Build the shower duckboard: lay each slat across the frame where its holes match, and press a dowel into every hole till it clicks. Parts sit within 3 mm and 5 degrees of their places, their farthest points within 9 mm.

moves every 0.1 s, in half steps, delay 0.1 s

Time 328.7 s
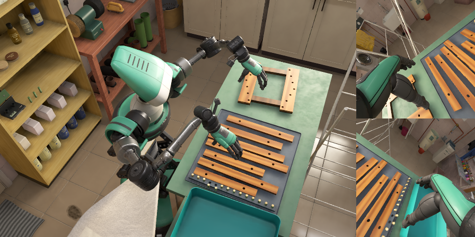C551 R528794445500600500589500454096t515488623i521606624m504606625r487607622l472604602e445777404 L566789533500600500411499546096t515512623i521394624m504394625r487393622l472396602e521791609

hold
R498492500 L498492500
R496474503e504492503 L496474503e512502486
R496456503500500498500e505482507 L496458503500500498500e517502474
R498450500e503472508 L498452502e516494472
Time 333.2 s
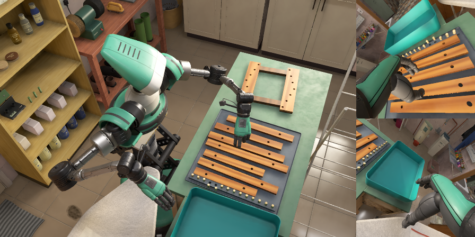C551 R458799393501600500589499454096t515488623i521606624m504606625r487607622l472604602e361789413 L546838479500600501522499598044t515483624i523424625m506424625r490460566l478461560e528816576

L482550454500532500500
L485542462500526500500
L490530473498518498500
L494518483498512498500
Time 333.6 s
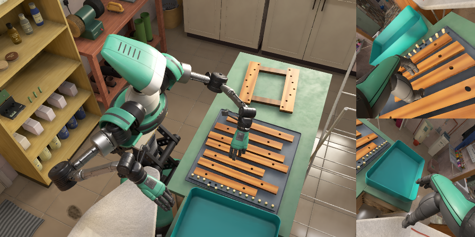C551 R458799393501600500589499454096t515488623i521606624m504606625r487607622l472604602e361789413 L543847471500600501541499591044t515483624i523424625m506424625r490460566l478461560e528819567

hold
hold
L500498502500500500500
hold
L500506500
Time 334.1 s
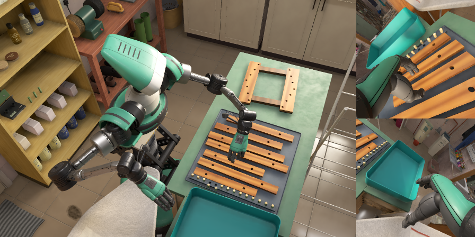C551 R458799393501600500589499454096t515488623i521606624m504606625r487607622l472604602e361789413 L542848470500600500543500590044t515483624i523424625m506424625r490460566l478461560e528820566

L501522496
L501540494
L501554494500500502500
L501556494
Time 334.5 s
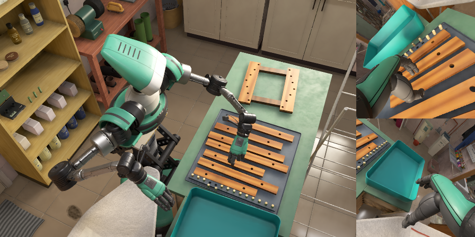C551 R458799393501600500589499454096t515488623i521606624m504606625r487607622l472604602e361789413 L543855469500600500543500590044t515483624i523424625m506424625r490460566l478461560e526822565

L499546496
L500534498
L500524500
L500518502
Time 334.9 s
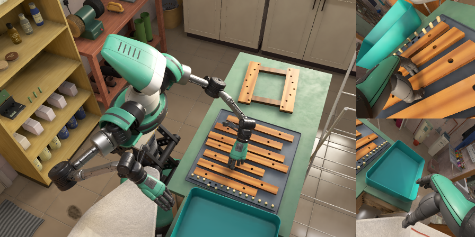C551 R458799393501600500589499454096t515488623i521606624m504606625r487607622l472604602e361789413 L543862468500600500543500590044t515483624i523424625m506424624r490460566l478461560e525825564

L500516502m500499501
Lm500499501
hold
Lm500498502
L500512502t500496500i500504500m500503501
L500502502t500495500
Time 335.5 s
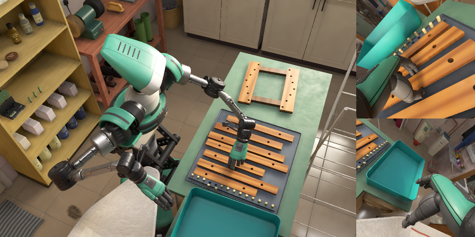C551 R458799393501600500589499454096t515488623i521606624m504606625r487607622l472604602e361789413 L543862468500600498543502590044t515483624i523424625m506424625r490460566l478461560e525825565

L500498502i500504500m500505500
L500498502t500496500i500504500m500505500
Lt500499500i501500500m500501500
Lt500490498i500503499m500504498r500500498l500500498
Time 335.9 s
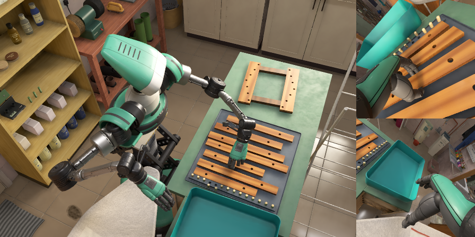C551 R458799393501600500589500454096t515488623i521606624m504606625r487607622l472604602e361789413 L543862468500600500543500590038t515481624i523428625m506428626r490460566l478461560e525825565

L500494500t501481496i499507498m500508497r500500497l501500497
L500482500t502477495i499510498m500510497r500500497
L500466500i499510498r500500497l501499497
L500450500t502478495i499512498m499512497r500500497
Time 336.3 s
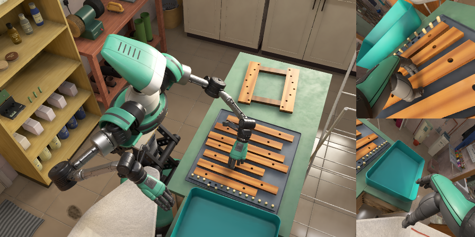C551 R458799393501600500589499454096t515488623i521606624m504606625r487607622l472604602e361789413 L543860468500600500543500590035t516478624i524428625m506428625r490460563l479461557e526824564

L500444500r500500497l501499498
L500450500r500500497l500500498
L500464500
Lt501477494m500511496r500499497l500500498
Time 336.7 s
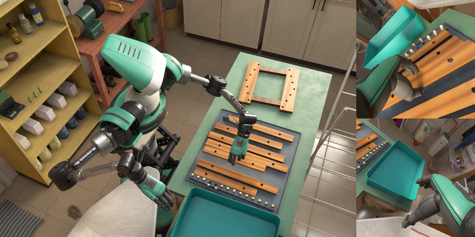C551 R458799393501600500589499454096t515488623i521606624m504606625r487607622l472604602e361789413 L543850468500600500543500590035t516478624i524429625m506429625r490460560l479460554e527821564

hold
L500498500
Lr500499498l500499499
hold
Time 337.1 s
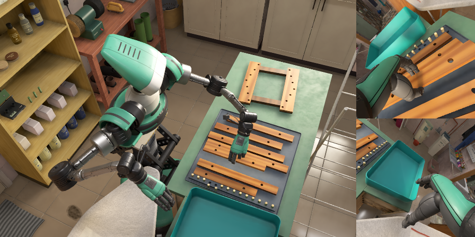C551 R458799393501600500589500454096t515488623i521606624m504606625r487607622l472604602e361789413 L543849468500600500543500590035t515478624i524429625m506429625r490459557l479460552e527820564

hold
Lr499499499l500499499 B500502500
B499505499
B498510499
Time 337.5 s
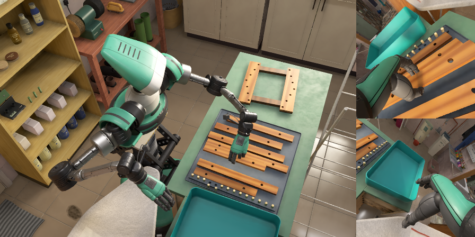C551 R458799393501600500589500454096t515488623i521606624m504606625r487607622l472604602e361789414 L543849468500600501543500590035t515478624i524429625m506429625r490458556l478458551e528820564

B497515498
B497520498
B496524497
B495528496
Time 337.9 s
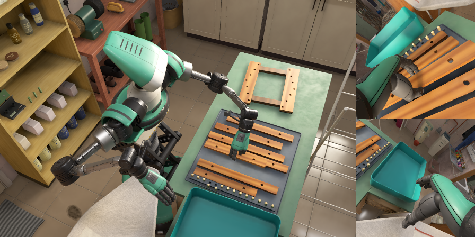C551 R460799401501600500589499454096t515488623i521606624m504606625r487607622l472604602e363789422 L545849475500600501544500590035t515478624i524429625m506429625r490457556l478458551e530820571

B494532495
B493536495
B493540495
B493544495
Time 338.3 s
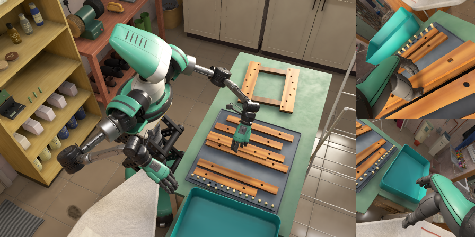C551 R462799415501600500588499452096t515488623i521606624m504606625r487607622l472604602e366789437 L549849488500600501545500589035t515478624i524429625m506429625r490457556l478458551e535820584

B492547494
B491550494
B491552493
B490555493
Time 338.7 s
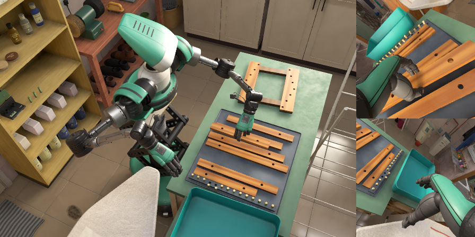C551 R467799434501600500587500451096t515488623i521606624m504606625r487607622l472604602e371789458 L555849506500600500547500588035t515478624i524429625m506429625r490457556l478458551e543820602

B490557493
B490559493
B490561492
B489562492
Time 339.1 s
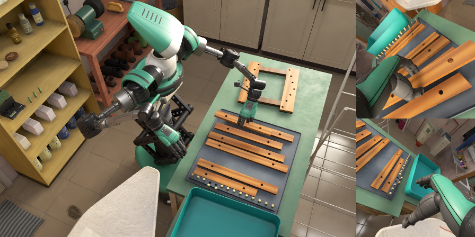C551 R473799458501600500586499449096t515488623i521606624m504606625r487607622l472604602e377789483 L562849527500600500549500587035t515478624i524429625m506429625r490457556l478458551e553820624

B489563492
B489563492
B489564492
B489563492
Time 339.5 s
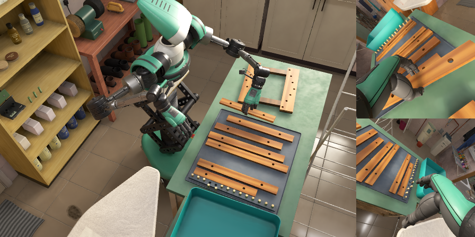C551 R480799482501600500585499447096t515488623i521606624m504606625r487607622l472604602e385789511 L571849550500600500551500586035t515478624i524429625m506429625r490457556l478458551e563820646

B489563492
Lt503477494 B489562492
B489561492
B490559492
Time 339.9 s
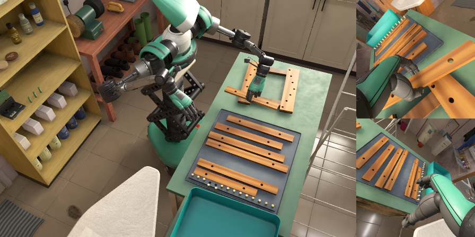C551 R487799507501600500583499445096t515488623i521606624m504606625r487607622l472604602e393789537 L580849572500600500553500585035t516478624i524429625m506429625r490457556l478458551e575820668

B490557493
B491555493
B491553493
B491550494
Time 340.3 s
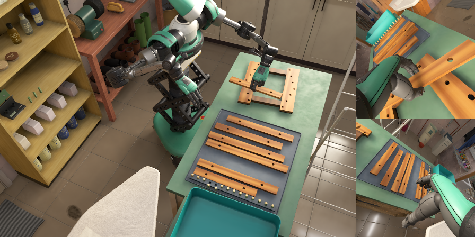C551 R494799528501600500582499443096t515488623i521606624m504606625r487607622l472604602e400789560 L588849591500600500555500584035t516478624i524429625m506429625r490457556l478458551e585820688

B491547494
B492543495
R498500499 B493540495
B494536495
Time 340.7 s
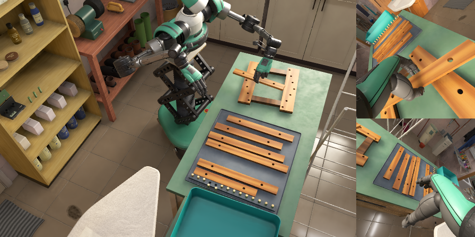C551 R500799545501600500581499442096t515488623i521606624m504606625r487607622l472604602e407789579 L595849607500600500556500583035t516478624i524429625m506429625r490457556l478458551e593820704

Lt501477494m500510497 B495532495
B495528497
B496524498
B497519498
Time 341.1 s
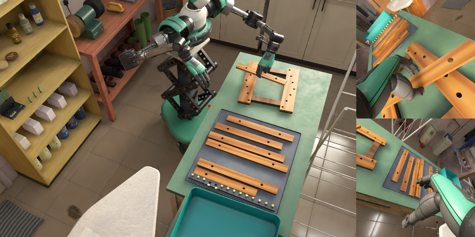C551 R505799556501600500581499441096t515488623i521606624m504606625r487607622l472604602e411789591 L600849617500600500557500582035t516478624i524429625m507429625r490457556l478458551e599820714

B497514498
B498510498
B499506499
hold
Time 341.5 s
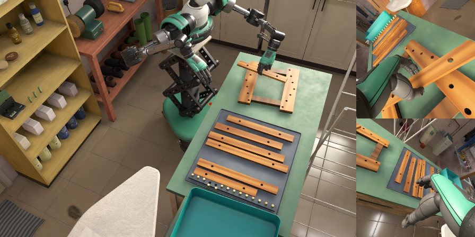C551 R506799560501600500580499441096t515488623i521606624m504606625r487607622l472604602e413789595 L602849621500600500557500582035t516478624i524429625m507429625r490457556l478458551e602820717

hold
hold
hold
hold
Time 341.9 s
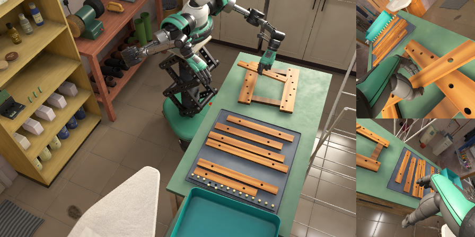C551 R506799560501600500580500441096t515488623i521606624m504606625r487607622l472604602e413789595 L601849620500600501557500582035t516478624i524429625m507429625r490457556l478458551e602820717

hold
L511498509500496500500
L523498520500492500500
L537498533500486500500
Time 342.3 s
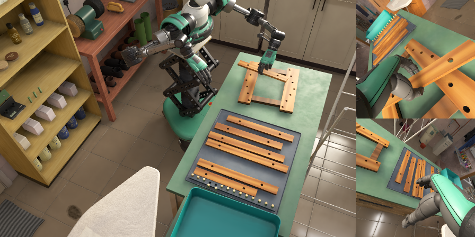C551 R506799560501600500580500441096t515488623i521606624m504606625r487607622l472604602e413789595 L604849622500600501555500584035t516478624i524429625m507429625r490457556l478458551e602820719

L548498542500482500500
L562500553500476500500
L567500557500476500500
L562504553500478500500
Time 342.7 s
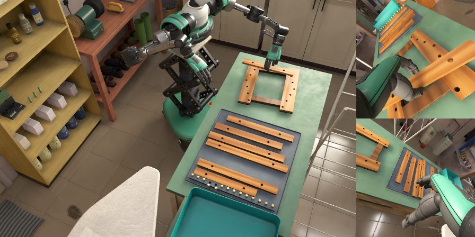C551 R506799560501600500580499441096t515488623i521606624m504606625r487607622l472604602e413789595 L616849633500600500541500591035t516478624i524429625m507429625r490457556l478458551e603820730

L550508541500482500500
L528514525500488500500
L512518511
L503512503
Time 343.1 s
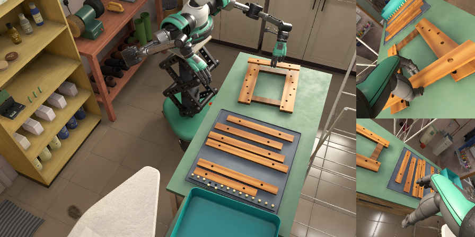C551 R506799560501600500580499441096t515488623i521606624m504606625r487607622l472604602e413789595 L623852639500600500533500595035t516478624i524429625m507429625r490457556l478458551e602821736

hold
hold
L504510501
L508522500499498498500
L506526500
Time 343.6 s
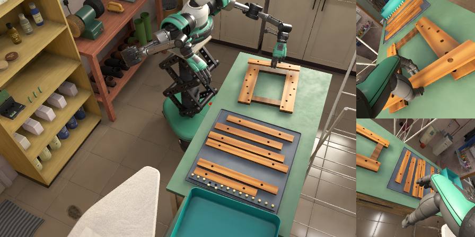C551 R506799560501600500580499441096t515488623i521606624m504606625r487607622l472604602e413789595 L624854639500600500532500595035t516478624i524429625m507429625r490457556l478458551e602822736

L504520501
L502514499
L500512500
hold
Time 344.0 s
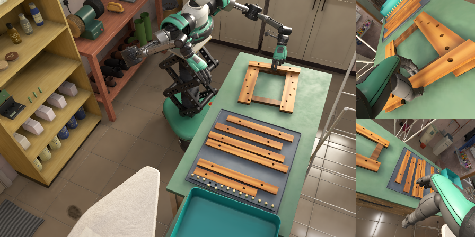C551 R506799560501600500580499441096t515488623i521606624m504606625r487607622l472604602e413789595 L625858639500600500532500595035t516478624i524429625m507428625r490457556l478458551e601823736

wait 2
Lt501483496i499508498m500508498
Lt500494499i500503499m500503499
L501500502t500501500i500499500m500499500
L500500500502500499500t500501500i500499500m500499500
L498498499506500498500t500502500i500498500m500498500
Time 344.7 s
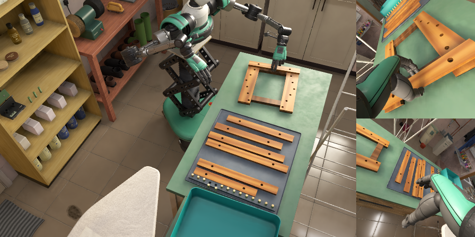C551 R506799560501600500580499441096t515488623i521606624m504606625r487607622l472604602e413789595 L624858639501600500532500595038t516480624i524427625m507427626r490457556l478458551e601823736

L498496499511500497500t500502500i500498500m500498500
L497494497521500494500t500503500i500496500m500496500
L496490495524500491500i500497500r500501502l500501501
L494490493524500491500r500501504l500502504
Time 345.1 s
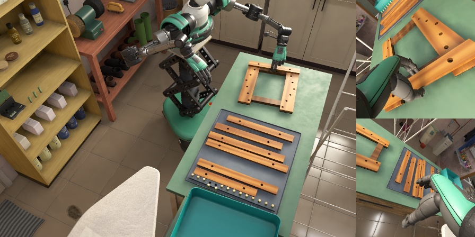C551 R506799560501600500580499441096t515488623i521606624m504606625r487607622l472604602e413789595 L624858639504599511532489594044t516483624i524424625m507424626r490457556l478458551e603820731

L497492497519500494500l500501503
L501496504511500497500r500501506l501501505
L503498511t499500500l501501504
Lr500500504l501501504
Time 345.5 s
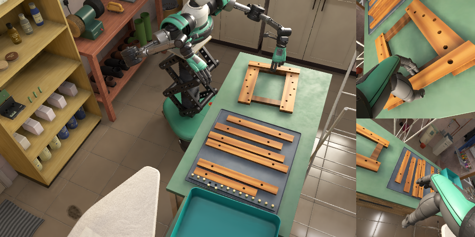C551 R506799560501600500580499441096t515488623i521606624m504606625r487607622l472604602e413789595 L624856639508597522531476592046t516484624i524423625m507423626r490459562l478460556e604818728

Lr500500502
Lr500500502
hold
L501500502l500500501
L501500504
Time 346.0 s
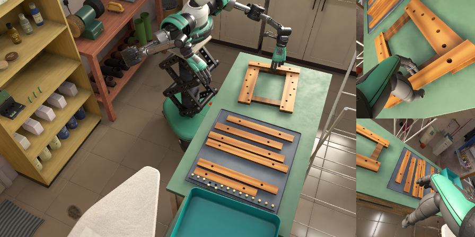C551 R506799560501600500580499441096t515488623i521606624m504606625r487607622l472604602e413789595 L624856640508597522531477592046t515484624i524423625m507422626r490459565l478461559e604818728

L502500508
L502500508
L502498508m499501499l501500500
L501492504i499501500
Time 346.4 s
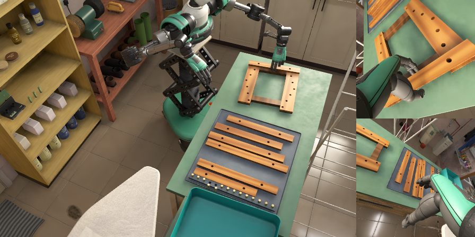C551 R506799560501600500580499441096t515488623i521606624m504606625r487607622l472604602e413789595 L625856641508597522531477592047t515484624i524422625m507422626r490459565l478461560e604818729

L499484498m499502500
L499474496492502502500i500501500m500501500e504490505
L499472498483502507500e501494518
L500474500478500509500
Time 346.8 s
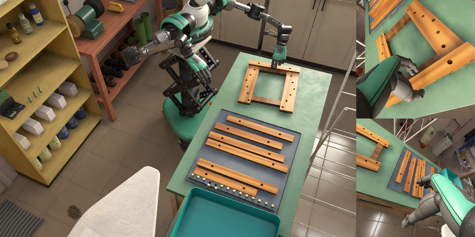C551 R506799560501600500580499441096t515488623i521606624m504606625r487607622l472604602e413789595 L625853641507598518532480593045t515484624i523423625m506423625r490459565l479461560e604817731

L500482500476500509500
L500490500478500509500
L500492500485500505500
L500496500492500502500
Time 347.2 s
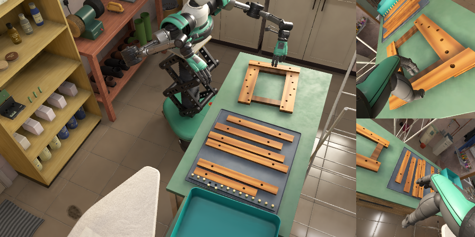C551 R506799560501600500580500441096t515488623i521606624m504606625r487607622l472604602e413789596 L624849640501600502533498595045t515484624i524423625m506423625r490459565l479461560e603819736

hold
hold
hold
B501497496
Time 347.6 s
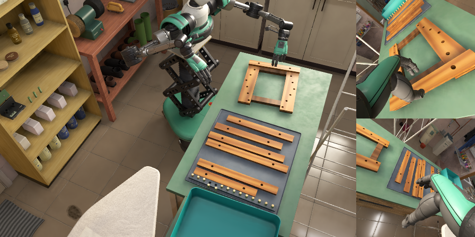C551 R506799560501600500580499441096t515488623i521606624m504606625r487607622l472604602e413789596 L624849640500600500533500595045t515484624i524423625m506423625r490459565l479461560e603819736

B505488485
B511475469
B516461454
B519451442
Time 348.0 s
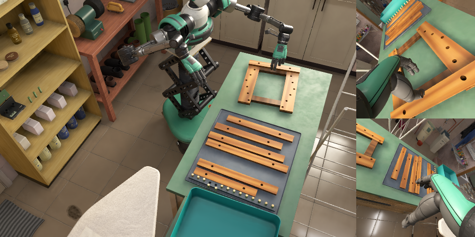C551 R493798552500600499575499434096t515488623i521606624m504606625r487607622l472604602e403789593 L618849621500600500540501592045t515484624i524423625m506423625r490459565l479461560e604819718

B521444434
B522442431
B521443432
B519448437
